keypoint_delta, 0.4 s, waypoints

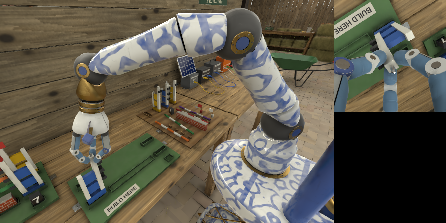R -220 356 324, -17 97 -18, -97 -13 22, 13, tips 0 -14 147, 12 7 146, -13 8 147. Base. Camera 1407, 0 53 85, 100 0 0

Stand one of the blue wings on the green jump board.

R500509500486497503511501497t500506497i497498499m506494497 B500500500
